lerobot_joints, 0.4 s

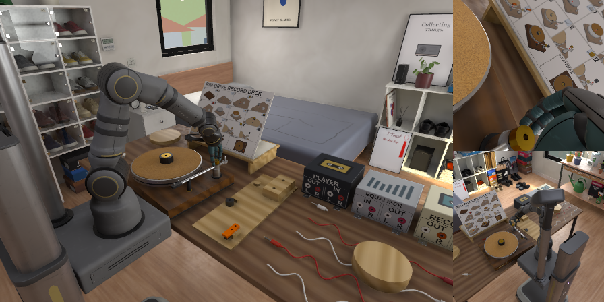R joints 37 10 26 122 37 26 -65, 468 -15 906, -5 -1 -100, 92 40 -5, 30, tips 12 18 104, 18 61 105, 3 60 105. Torso joints 500. Base. Camera -203 -683 1417, 66 60 -44, 66 -75 -2
{"j1.pos": 36.6, "j2.pos": 9.8, "j3.pos": 26.2, "j4.pos": 121.6, "j5.pos": 37.1, "j6.pos": 25.7, "j7.pos": -65.3, "grip.pos": 37, "thumb_x.pos": 12.5, "thumb_y.pos": 17.9, "thumb_z.pos": 104.3, "index_x.pos": 17.9, "index_y.pos": 60.7, "index_z.pos": 105.2, "middle_x.pos": 3.4, "middle_y.pos": 60.1, "middle_z.pos": 105.1, "t1.pos": 500.2, "forward.pos": 0.0, "left.pos": 0.0, "turn_left.pos": 0.0}

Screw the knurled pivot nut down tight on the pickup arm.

{"j1.pos": 42.9, "j2.pos": 30.4, "j3.pos": 32.8, "j4.pos": 97.0, "j5.pos": 23.4, "j6.pos": 61.7, "j7.pos": -102.5, "grip.pos": 37, "thumb_x.pos": 12.7, "thumb_y.pos": 18.0, "thumb_z.pos": 104.3, "index_x.pos": 17.8, "index_y.pos": 60.7, "index_z.pos": 104.9, "middle_x.pos": 3.4, "middle_y.pos": 60.5, "middle_z.pos": 105.0, "t1.pos": 500.1, "forward.pos": -0.1, "left.pos": 0.1, "turn_left.pos": 0.0}
